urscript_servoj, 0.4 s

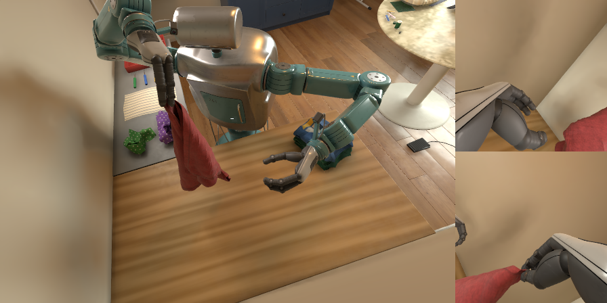R joints 148 8 -73 71 88 -64 18, 540 95 511, 50 21 -84, 47 75 47, 0, tips 15 38 125, 21 50 126, 4 45 124. L joints 118 104 -94 126 123 -19 53, 508 313 274, 34 -92 -19, -94 -34 0, 44, tips 15 -17 124, 21 -76 125, 4 -76 126. Torso joints 152. Base. Camera 789 379 818, -46 -30 -83, -39 91 -12
servoj([2.5759, 0.1466, -1.2683, 1.2468, 1.5413, -1.1239, 0.3176]) # right
rq_move(255) # right
set_thumb([0.015, 0.038, 0.125]) # right
set_index([0.021, 0.050, 0.126]) # right
set_middle([0.004, 0.045, 0.124]) # right
servoj([2.0679, 1.8095, -1.6437, 2.2042, 2.1406, -0.3306, 0.9244]) # left
rq_move(138) # left
set_thumb([0.015, -0.017, 0.124]) # left
set_index([0.021, -0.076, 0.125]) # left
set_middle([0.004, -0.076, 0.126]) # left
set_torso([0.152])
set_base([0.000, 0.000, 0.0000])

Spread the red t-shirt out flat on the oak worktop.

servoj([2.4759, 0.1656, -1.1585, 1.1899, 1.6726, -1.0968, 0.0313]) # right
set_thumb([0.020, 0.077, 0.102]) # right
set_index([0.018, 0.024, 0.111]) # right
set_middle([0.006, 0.034, 0.117]) # right
servoj([2.0190, 1.7842, -1.6241, 2.2192, 2.0697, -0.2724, 1.0050]) # left
set_thumb([0.015, -0.016, 0.124]) # left
set_index([0.021, -0.077, 0.126]) # left
set_base([0.000, 0.000, -0.0004])
